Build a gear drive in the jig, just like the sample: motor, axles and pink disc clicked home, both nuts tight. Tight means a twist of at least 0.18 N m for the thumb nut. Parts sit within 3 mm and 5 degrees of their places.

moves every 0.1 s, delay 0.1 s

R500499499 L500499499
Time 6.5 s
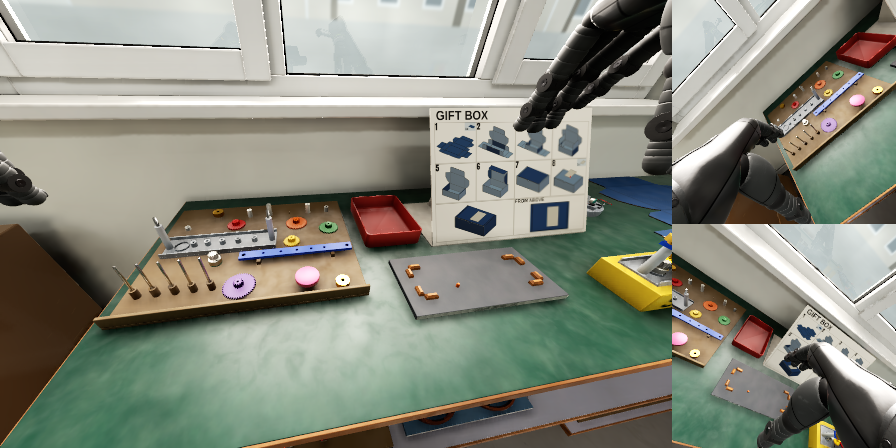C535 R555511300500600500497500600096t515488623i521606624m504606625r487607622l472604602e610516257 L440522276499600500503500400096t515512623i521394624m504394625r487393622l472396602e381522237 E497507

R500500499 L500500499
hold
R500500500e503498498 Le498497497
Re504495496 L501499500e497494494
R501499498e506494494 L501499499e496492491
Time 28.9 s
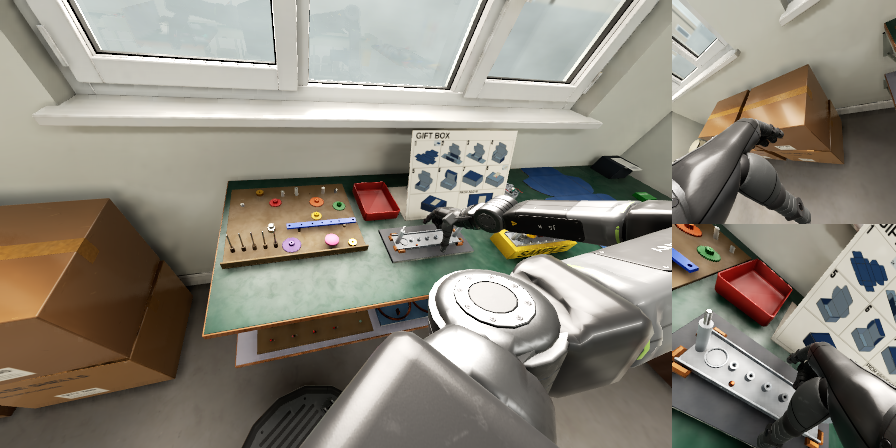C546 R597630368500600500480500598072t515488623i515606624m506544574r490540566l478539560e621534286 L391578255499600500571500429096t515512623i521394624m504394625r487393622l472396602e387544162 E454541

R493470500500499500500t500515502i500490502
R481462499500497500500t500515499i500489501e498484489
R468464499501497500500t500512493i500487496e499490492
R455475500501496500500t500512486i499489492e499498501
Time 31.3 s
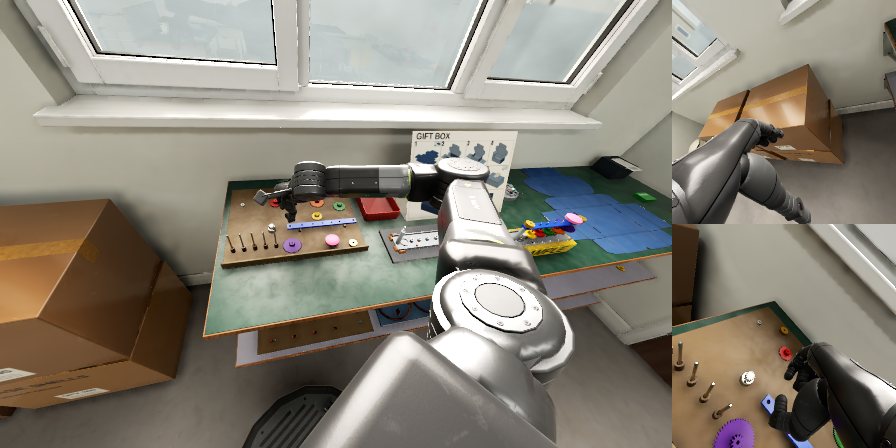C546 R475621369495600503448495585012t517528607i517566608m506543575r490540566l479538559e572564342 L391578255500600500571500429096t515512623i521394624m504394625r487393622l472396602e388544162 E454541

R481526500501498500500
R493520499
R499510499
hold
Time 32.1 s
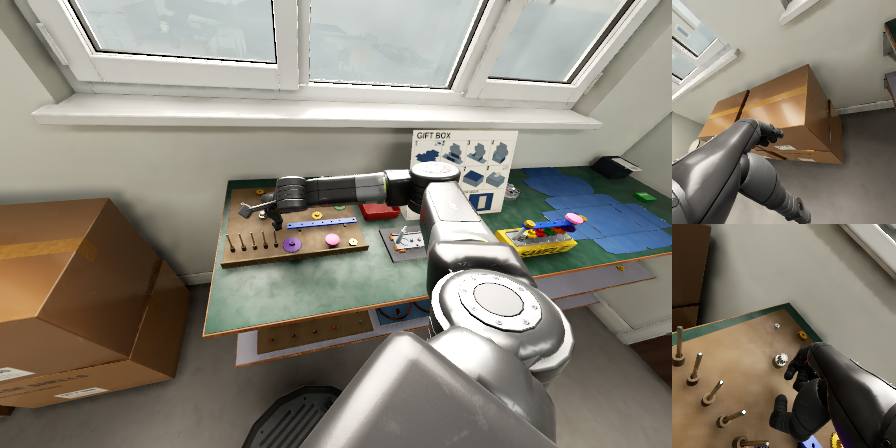C547 R468630369495600504445494584012t517528607i518566608m506543575r490540567l479539559e562569345 L391578255500600500571500429096t515512623i521394624m504394625r487393622l472396602e388544161 E454541

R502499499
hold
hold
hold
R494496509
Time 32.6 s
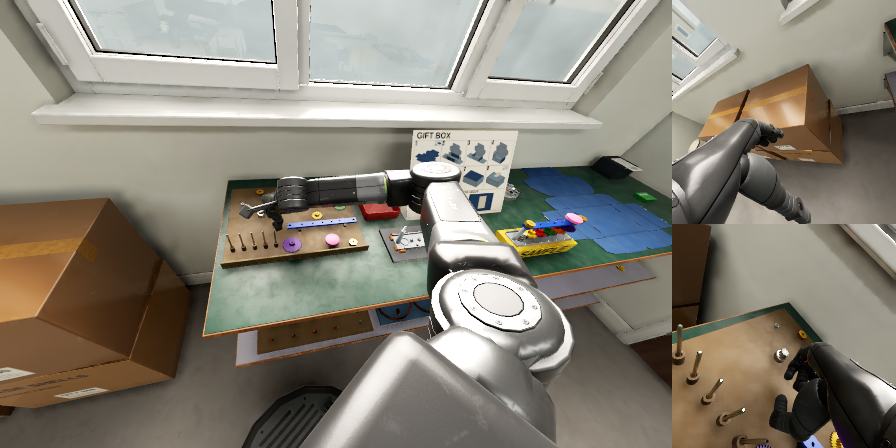C547 R468630369495600504445494584012t517528607i518566608m506543575r490540567l479539559e562569345 L391578255500600500571500429096t515512623i521394624m504394625r487393622l472396602e388544162 E454541

R486493520
R479491527
R479493528
R482499523
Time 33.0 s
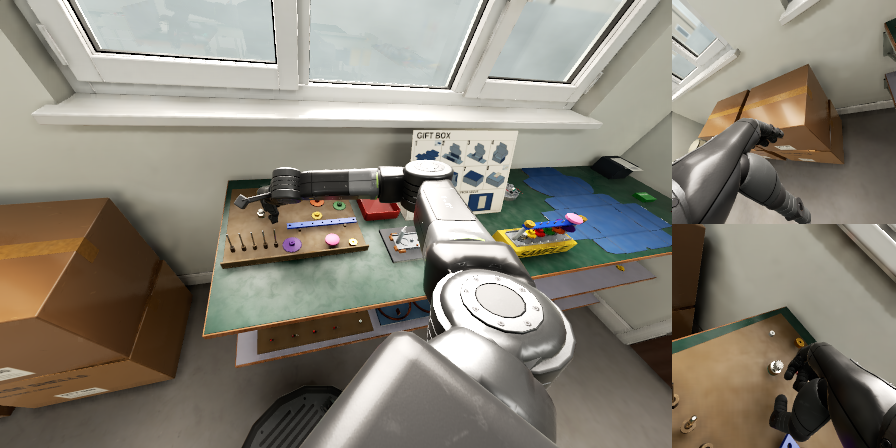C547 R463629376496600504445495584012t517528607i518566608m506543575r490540567l479539559e557569346 L391578255500600500571500429096t515512623i521394624m504394625r487393622l472396602e388544162 E454541

R489507516
R495507508501500501500
hold
hold
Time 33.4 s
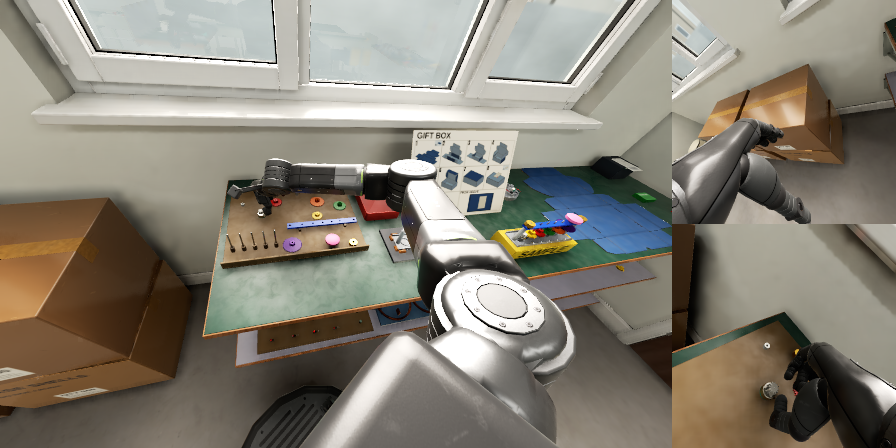C547 R458630384495600504445494584012t517528607i518566608m506543575r490540567l479539559e551570346 L391578254500600500571500429096t515512623i521394624m504394625r487393622l472396602e388544161 E454541

hold
R498504497
R496510496
R497512496
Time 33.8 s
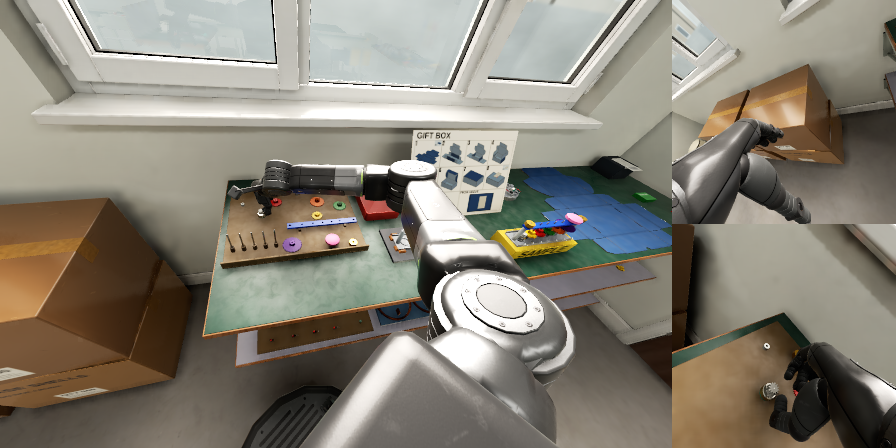C547 R457631383495600504446494584012t517528607i518566608m506543575r490540567l479539559e550570346 L391577255500600500571500429096t515512623i521394624m504394625r487393622l472396602e388544161 E454541

R499509499
R500505499
hold
R501499499
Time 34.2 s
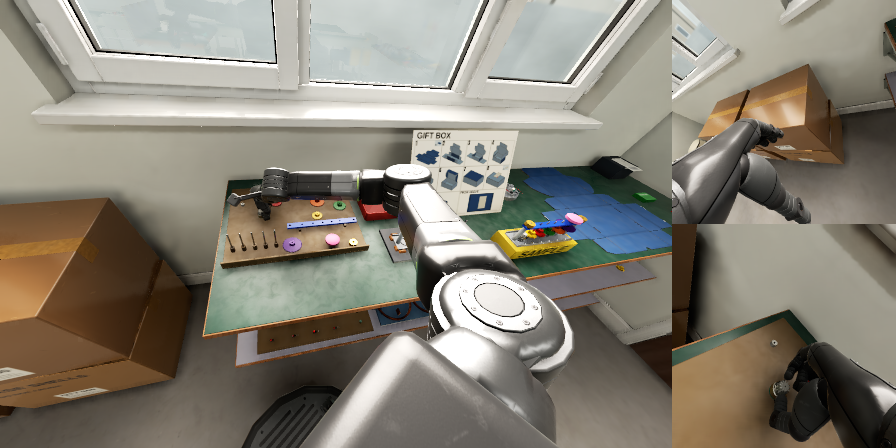C547 R456635383495600504446494584012t517528607i518566608m506543575r490540567l479539559e549572346 L391578255500600500571500429096t515512623i521394624m504394625r487393622l472396602e388544161 E454541

hold
hold
Re500507498
Re501516495
Re501522493
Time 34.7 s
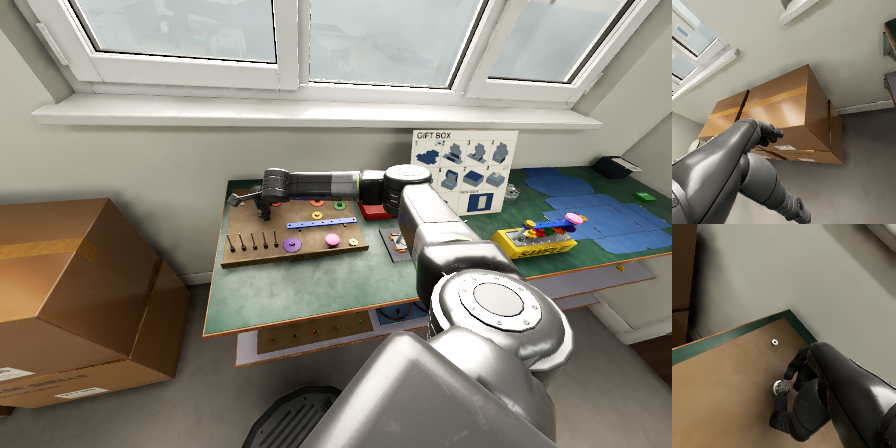C547 R456635383495600504446494584012t517528607i518566608m506543575r490540567l479539559e549573345 L391578255500600500571500429096t515512623i521394624m504394625r487393622l472396602e388544161 E454541

Re500523492
R500499500e499523492
Re498523491
Re497523490
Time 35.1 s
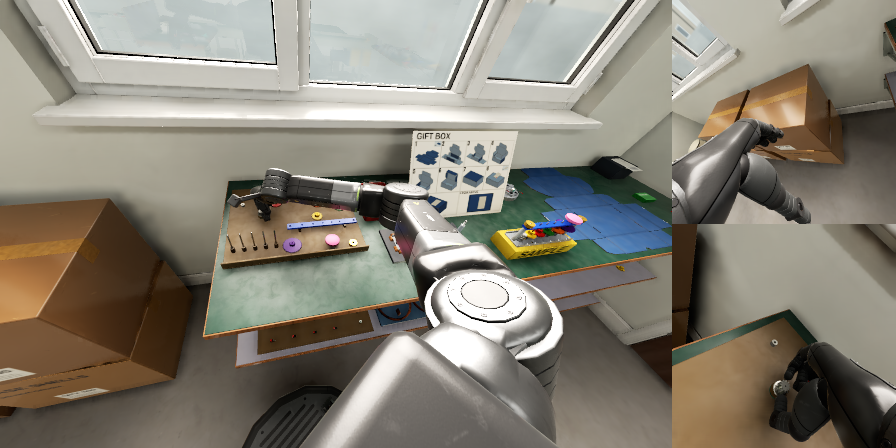C546 R456636383495600504446494584012t517528607i518566608m506543575r490540567l479539559e549583342 L391578255500600500571500429096t515512623i521394624m504394625r487393622l472396602e388544161 E454541

Re497523489
R501499499e496523488
Re494523487
Rt500502500i500498500e493522487
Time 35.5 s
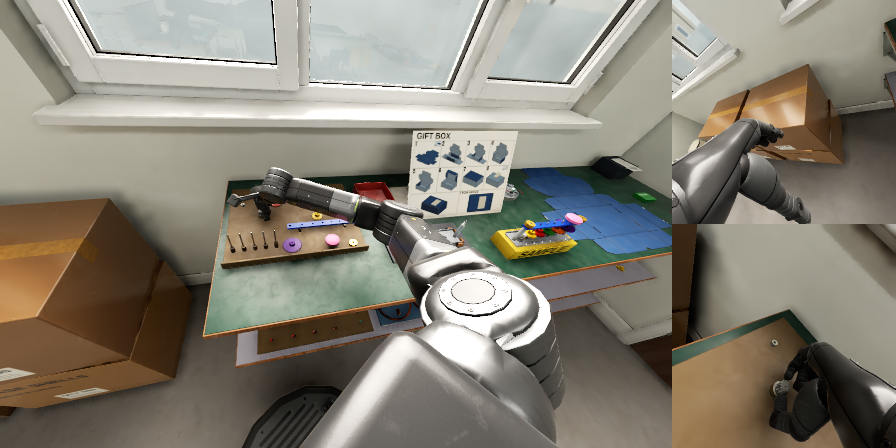C547 R456636383495600504445494584012t517528607i518566608m506543575r490540567l479539559e548593338 L391578255500600500571500429096t515512623i521394624m504394625r487393622l472396602e388544161 E454541

Rt500505500i500495500
R501499500
Ri500495500
Rt500502500i500495500
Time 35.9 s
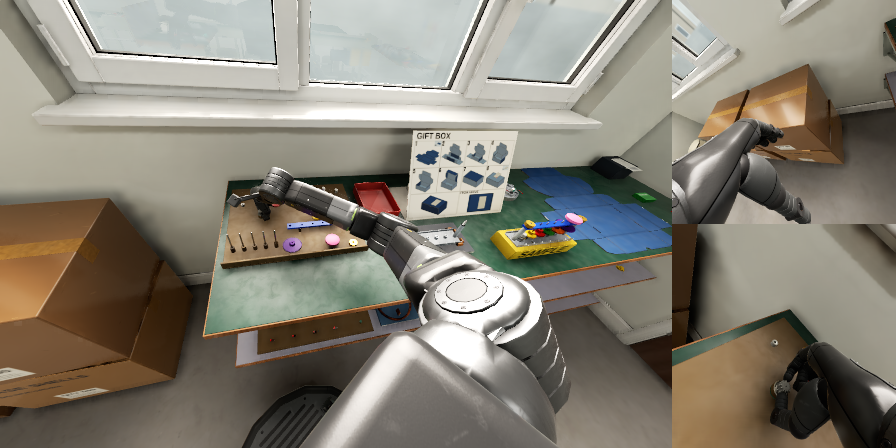C547 R456636383495600504445494584006t517532607i518562608m506543575r490540567l479539559e547598335 L391578255500600500571500429096t515512623i521394624m504394625r487393622l472396602e388544161 E454541

Ri500495500
Rt500498499i500499499
Rt501503497i501496497m500500498r500500498l500500499
Rt501508495i501492495m500500497r500500497l501500497
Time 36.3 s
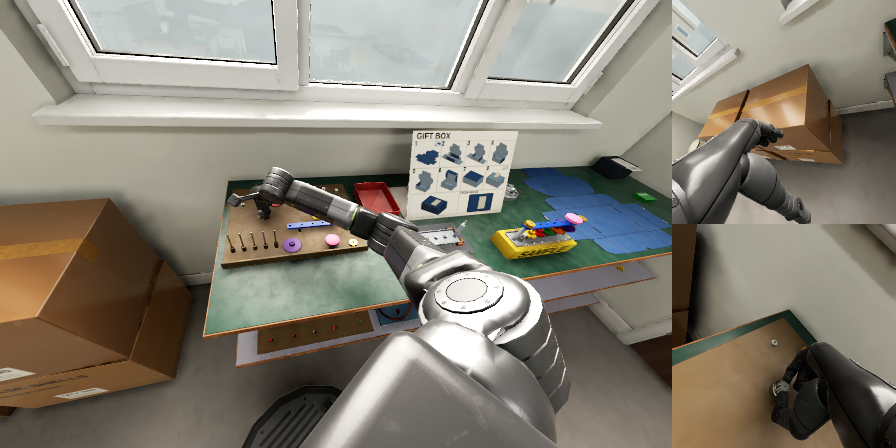C547 R456635383495600504445493584004t517532607i518559608m506543575r490540567l479539559e547598335 L391578255500600500571500429096t515512623i521394624m504394625r487393622l472396602e388544162 E454541

Rt502510495i502491495m500500497
Rt501509496m500500497r500500497
Rt501511495i502489495m500500497r500500497l501500498
Rm500500497l500500498
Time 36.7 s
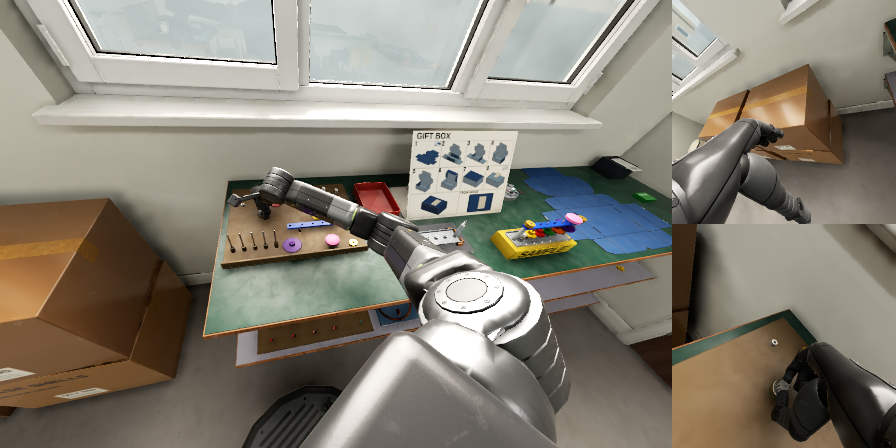C547 R456636383495600504446494584002t518534605i519558607m506543572r490540564l479539557e547598335 L391578255500600500571500429096t515512623i521394624m504394625r487393622l472396602e388544161 E454541

Ri502488494m500500497r500500497l500500498
R501497500t501512494m500500497r500500497l500500498
R501493499m500500497l500501498
R501486499m500500497r500501497l500501498
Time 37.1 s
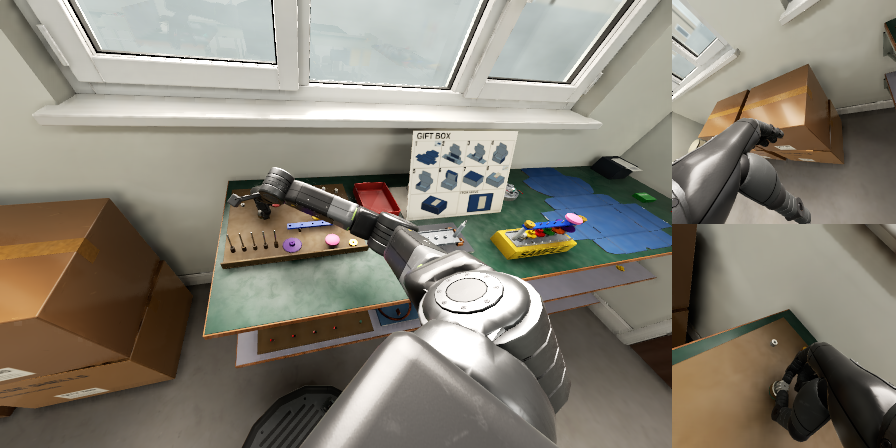C547 R456635383495600504446494584002t518534606i518558608m506543567r491540560l479539554e547598335 L391578255500600500571500429096t515512623i521394624m504394625r487393622l472396602e388544161 E454541

R511477498
R523469496m500501498l500501498
R537470493r499501499
R547476491
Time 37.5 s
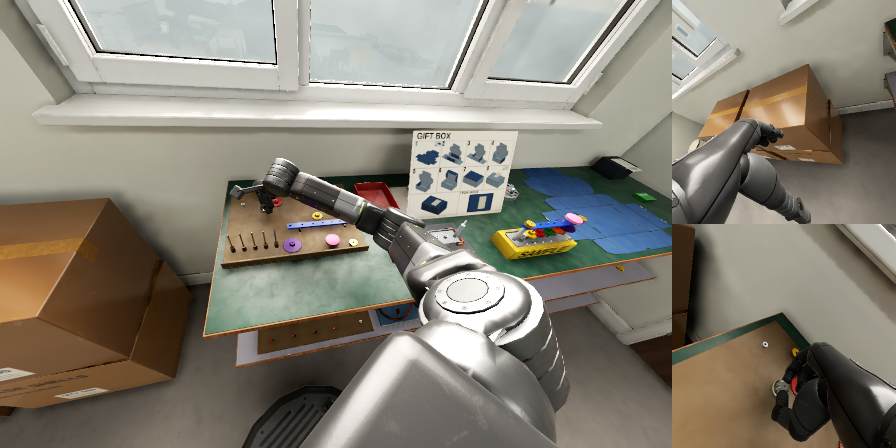C547 R461627382495600505446493584002t518534606i518558608m506544564r491541557l479541552e552594336 L391578255500600500571500429096t515512623i521394624m504394625r487393622l472396602e388544161 E454541

R554481491
R555484491m500501499r500501499l500501500
R556485491
R555485490
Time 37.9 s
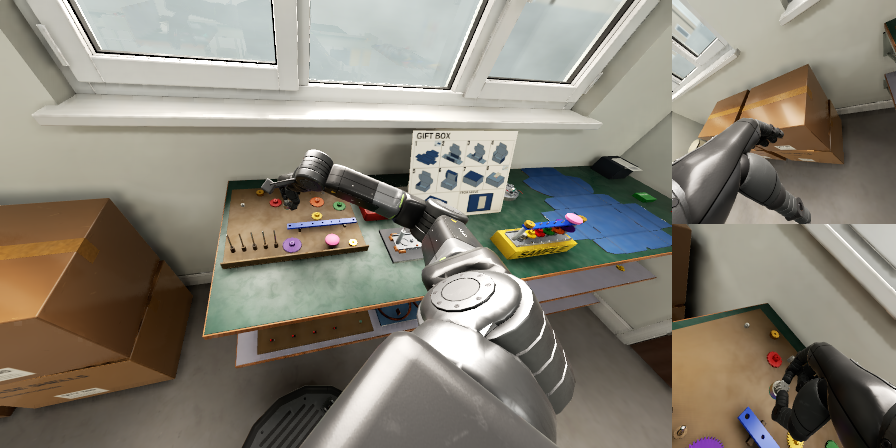C547 R482618378495600505446493584003t518534606i518558608m506545563r490542557l478541551e573585336 L391578255500600500571500429096t515512623i521394624m504394625r487393622l472396602e388544161 E454541

R552485491
R548486491
R545486492
R543486491e520402477
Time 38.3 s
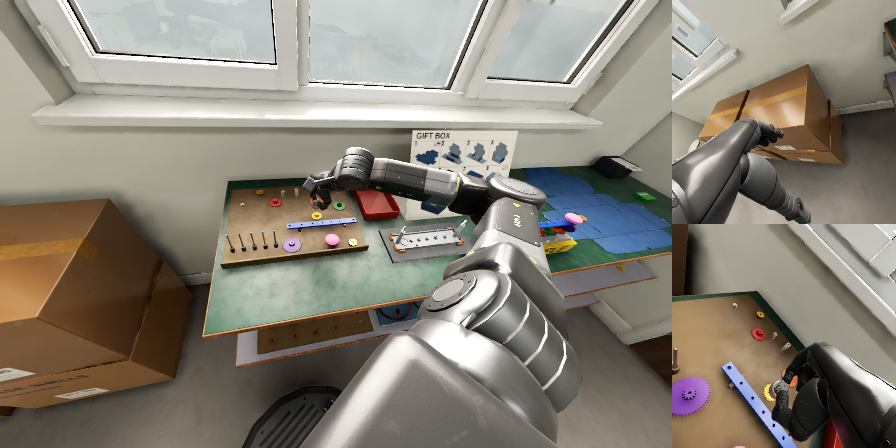C547 R503613375495600505446493584003t518534606i518557608m506545563r490542556l478542551e595561329 L391578255500600500571500429096t515512623i521394624m504394625r487393622l472396602e387544162 E454541

R541487491e508413474
R546486491
R551485491
R555485491
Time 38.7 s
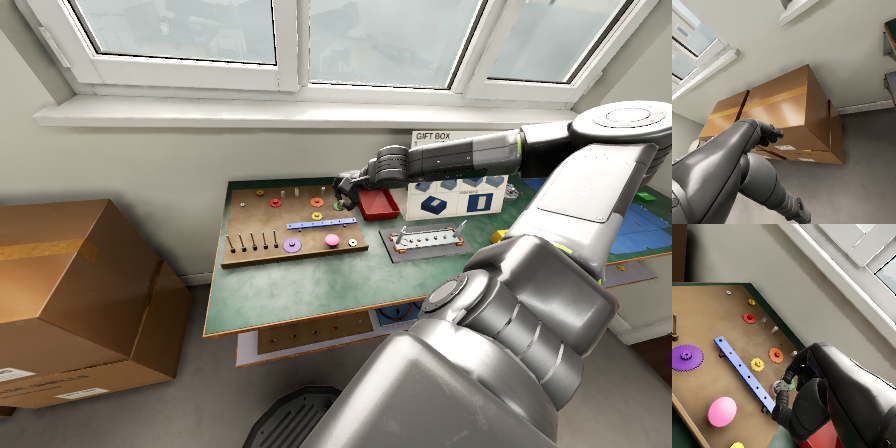C546 R519609372495600505445493584003t518534606i518557608m506545563r490542556l478542551e601525318 L391578255500600500571500429096t515512623i521394624m504394625r487393622l472396602e388544162 E454541

R556485490
R554485490
R554485490
R552489491
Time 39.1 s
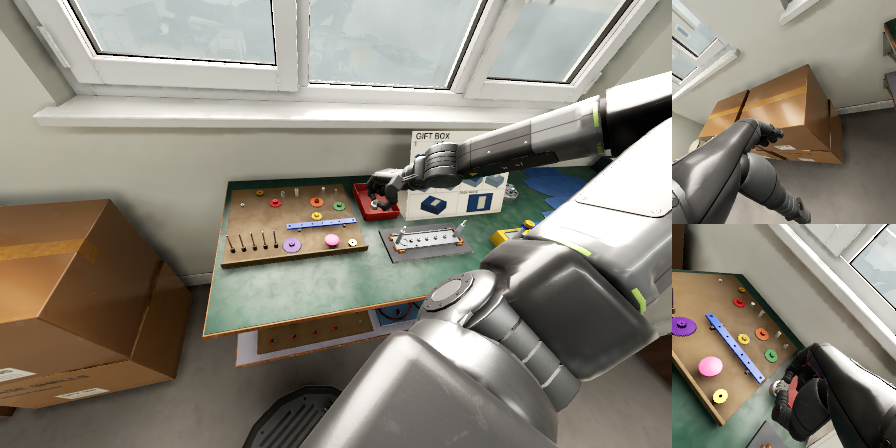C546 R542603368494600505446493584003t518534606i518557608m506545563r490542556l478542551e598503302 L391578255500600500571500429096t515512623i521394624m504394625r487393622l472396602e387544162 E454541

R552496491
R545514492
R536533494
R523548497
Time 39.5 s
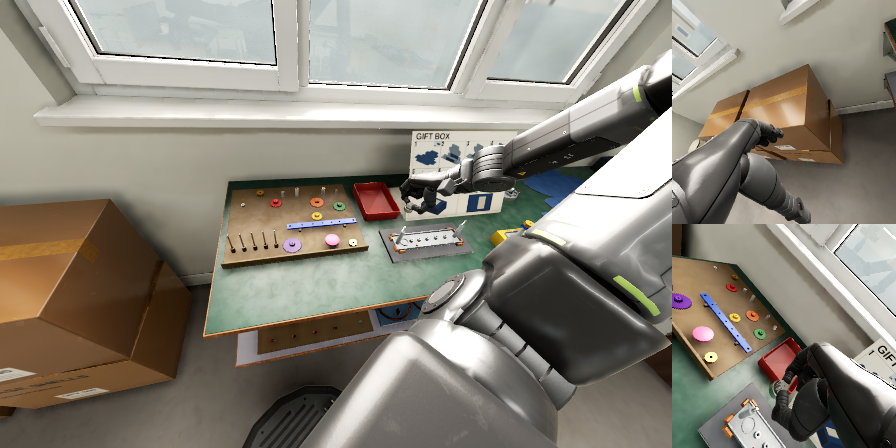C546 R567601364495600505446493584003t518534606i518557608m506545563r490542556l478542551e592493297 L391578255500600500571500429096t515512623i521394624m504394625r487393622l472396602e388544162 E454541

R512553498
R503550499500501499500
R499542499
R497526499
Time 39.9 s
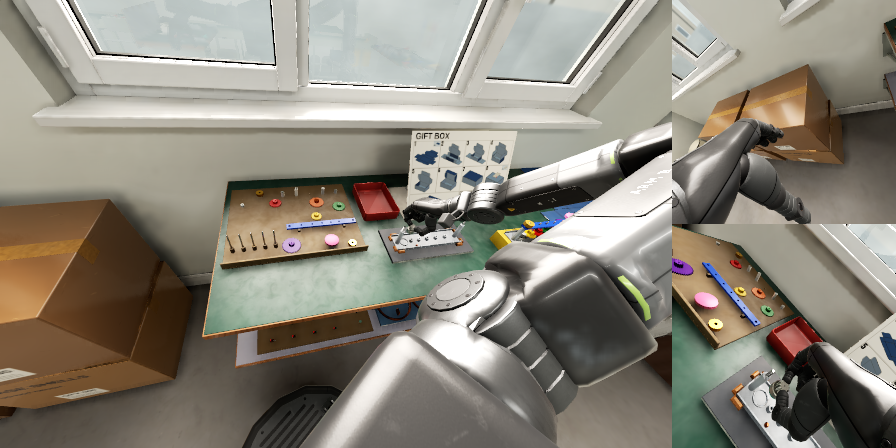C546 R573622362494600504446493584003t518534606i518557608m506545563r490542556l478542551e608514298 L391578255500600500571500429096t515512623i521394624m504394625r487393622l472396602e387544162 E454541

hold
R499500500
hold
hold
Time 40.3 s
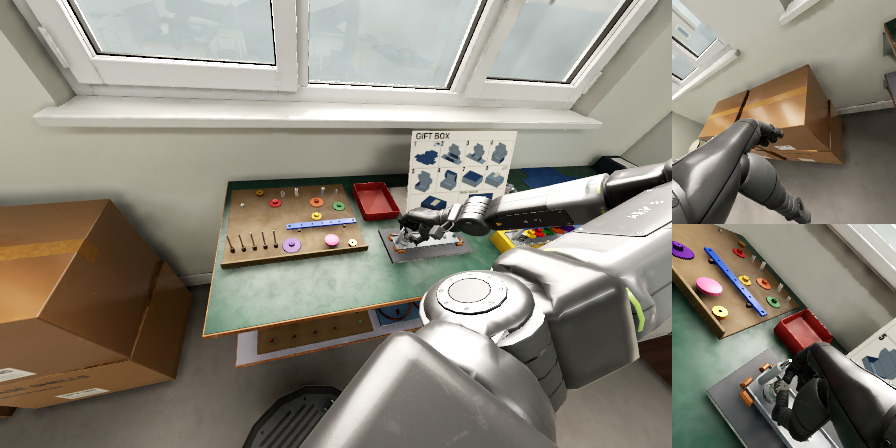C546 R573629362495600505446493584003t518534606i518557608m506545563r490542556l478542551e614525297 L391578255499600500571500429096t515512623i521394624m504394625r487393622l472396602e387544162 E454541

R500500501
R499502501
R499504501
R499504501
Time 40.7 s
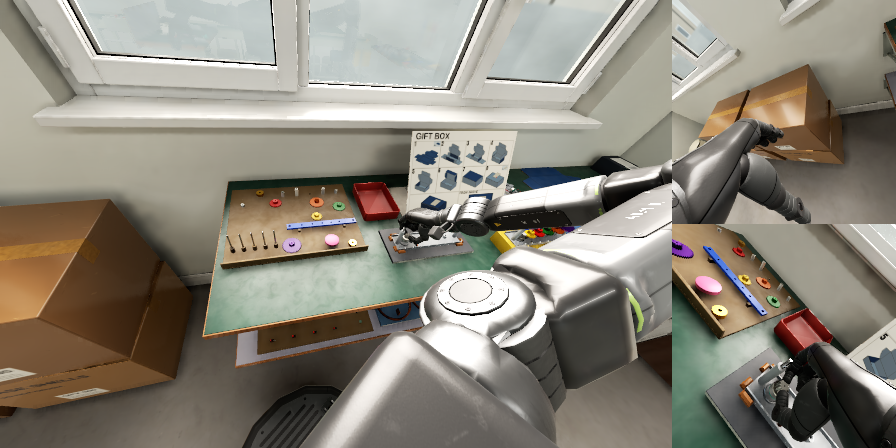C546 R573630363495600505446493584003t518534606i518557608m506545563r490542556l478542551e615525297 L391578255499600500571500429096t515512623i521394624m504394625r487393622l472396602e387544162 E454541

R499504501
R499504500
R499504499
R500504499
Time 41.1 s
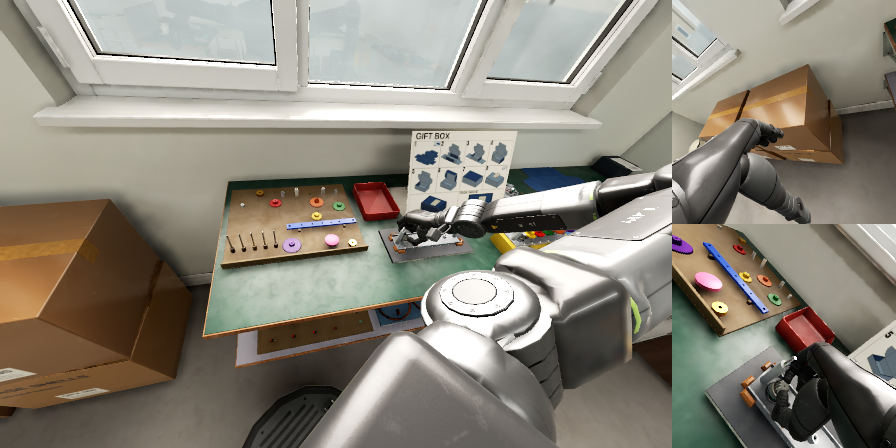C546 R572632363495600505446493584003t518534606i518557608m506545563r490542556l478542551e616528297 L391578255500600500571500429096t515512623i521394624m504394625r487393622l472396602e387544162 E454541

R499503500
R499503500
hold
hold
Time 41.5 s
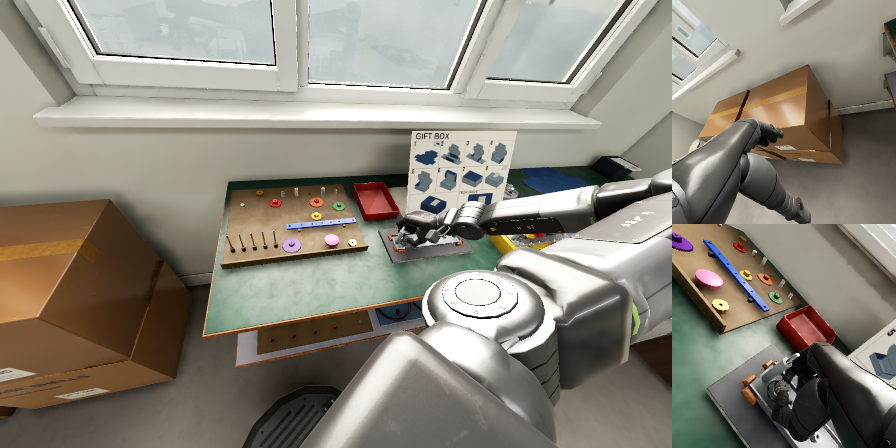C546 R573634363495600505446493584003t518534606i518558608m506545563r490542556l478542551e616530297 L391578255499600500571500429096t515512623i521394624m504394625r487393622l472396602e387544162 E454541

R499499500
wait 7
Rt501510495i502490494r500501500
Rt500504498i501495498
Rt500499500i500501500r500499500
Rr500499500
Rt500498500i500502500
Rt500497500i500502500
